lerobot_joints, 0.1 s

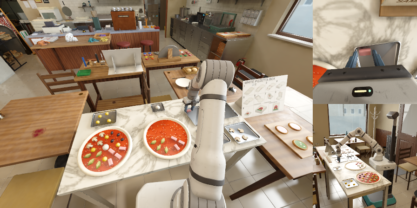R joints 16 42 91 0 46 -27, 631 -164 886, 0 -1 -100, 20 -98 1, 45. Torso joints 497. Base. Camera 7 143 1535, 74 -7 -67, -9 -100 0
{"j1.pos": 15.9, "j2.pos": 42.5, "j3.pos": 91.1, "j4.pos": -0.3, "j5.pos": 46.1, "j6.pos": -27.1, "grip.pos": 41, "t1.pos": 497.5, "forward.pos": 0.0, "left.pos": 0.0, "turn_left.pos": 0.0}

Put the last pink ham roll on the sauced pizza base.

{"j1.pos": 16.1, "j2.pos": 42.7, "j3.pos": 90.7, "j4.pos": -0.3, "j5.pos": 46.2, "j6.pos": -27.3, "grip.pos": 41, "t1.pos": 497.4, "forward.pos": 0.1, "left.pos": 0.0, "turn_left.pos": 0.0}
